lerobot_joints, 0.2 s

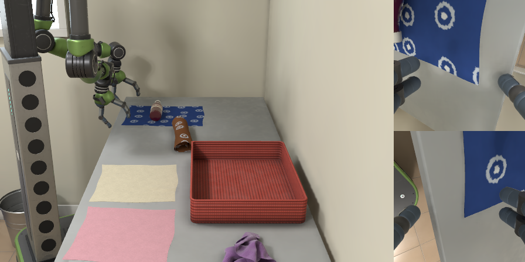R joints -61 -13 92 10 -79 86, 260 -2 819, 44 -23 -87, 77 -39 50, 82, tips 0 -50 145, 12 49 147, -12 49 147. L joints -1 -18 101 -3 -93 -26, 380 188 851, 43 -24 -87, -78 39 -50, 81, tips 0 50 146, 12 -48 146, -12 -48 147. Torso joints 786. Base. Camera -360 -2001 1587, 42 83 -37, 89 -45 0
{"right_j1.pos": -60.8, "right_j2.pos": -13.4, "right_j3.pos": 91.8, "right_j4.pos": 10.3, "right_j5.pos": -79.3, "right_j6.pos": 85.7, "right_grip.pos": 65, "right_thumb_x.pos": 0.0, "right_thumb_y.pos": -50.0, "right_thumb_z.pos": 145.4, "right_index_x.pos": 11.5, "right_index_y.pos": 48.9, "right_index_z.pos": 146.7, "right_middle_x.pos": -11.5, "right_middle_y.pos": 49.4, "right_middle_z.pos": 146.8, "left_j1.pos": -1.3, "left_j2.pos": -17.5, "left_j3.pos": 100.7, "left_j4.pos": -3.3, "left_j5.pos": -92.9, "left_j6.pos": -25.8, "left_grip.pos": 64, "left_thumb_x.pos": 0.0, "left_thumb_y.pos": 49.7, "left_thumb_z.pos": 145.9, "left_index_x.pos": 11.5, "left_index_y.pos": -48.0, "left_index_z.pos": 146.4, "left_middle_x.pos": -11.5, "left_middle_y.pos": -48.1, "left_middle_z.pos": 146.7, "t1.pos": 785.6, "forward.pos": 0.0, "left.pos": 0.0, "turn_left.pos": 0.0}

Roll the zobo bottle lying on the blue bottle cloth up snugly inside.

{"right_j1.pos": -60.7, "right_j2.pos": -13.4, "right_j3.pos": 91.8, "right_j4.pos": 10.3, "right_j5.pos": -79.3, "right_j6.pos": 85.7, "right_grip.pos": 65, "right_thumb_x.pos": 0.0, "right_thumb_y.pos": -50.3, "right_thumb_z.pos": 145.4, "right_index_x.pos": 11.5, "right_index_y.pos": 49.2, "right_index_z.pos": 146.8, "right_middle_x.pos": -11.5, "right_middle_y.pos": 48.7, "right_middle_z.pos": 146.9, "left_j1.pos": 0.7, "left_j2.pos": -18.8, "left_j3.pos": 96.5, "left_j4.pos": -4.3, "left_j5.pos": -86.7, "left_j6.pos": -26.8, "left_grip.pos": 64, "left_thumb_x.pos": 0.0, "left_thumb_y.pos": 49.4, "left_thumb_z.pos": 145.8, "left_index_x.pos": 11.5, "left_index_y.pos": -48.2, "left_index_z.pos": 146.4, "left_middle_x.pos": -11.5, "left_middle_y.pos": -48.5, "left_middle_z.pos": 146.7, "t1.pos": 785.6, "forward.pos": -0.1, "left.pos": -0.1, "turn_left.pos": 0.0}
